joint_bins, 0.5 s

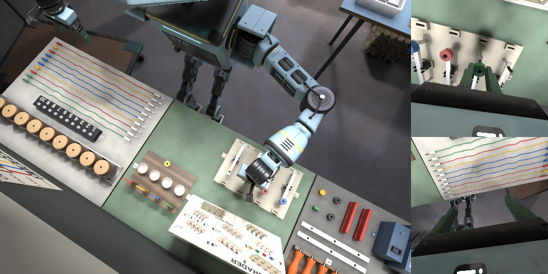R joints 144 67 -84 115 -62 115 -125, 362 -338 381, 0 0 -100, 0 -100 0, 110. L joints 120 72 -106 91 92 -82 18, 483 490 116, 0 0 -100, -1 -100 0, 26. Torso joints 443. Base. Camera 682 399 1107, -27 -15 -95, -48 88 0

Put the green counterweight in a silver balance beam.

128 128 128 128 128 128 128 255 117 128 127 126 126 141 127 0 128 128 128 128
